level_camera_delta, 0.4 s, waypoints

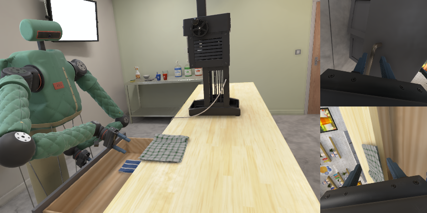R -237 490 1069, 84 47 -26, -45 88 14, 70. L -497 696 1237, 78 58 -24, 55 -81 -18, 36. Camera 1499, -3 26 97, 99 10 0

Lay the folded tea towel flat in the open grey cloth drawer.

R499499500500500500500 L488411511497500492512
